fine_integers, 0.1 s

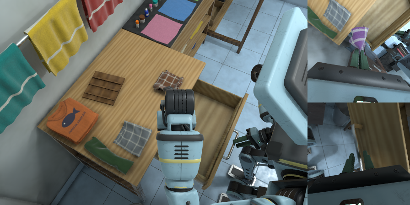R 228 -31 682, 65 41 -64, 71 -1 71, 27. L 488 220 1090, 1 0 -100, -87 -50 0, 4. Base. Camera 402 492 1811, 24 -41 -88, -88 -48 -2
22776,-3078,68245,16998,20173,11805,2667,48820,22040,108965,27208,-15698,126,398,0,0,0

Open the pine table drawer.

22781,-3066,68286,16999,20163,11809,2667,48824,22039,108911,27216,-15684,124,438,3,0,0
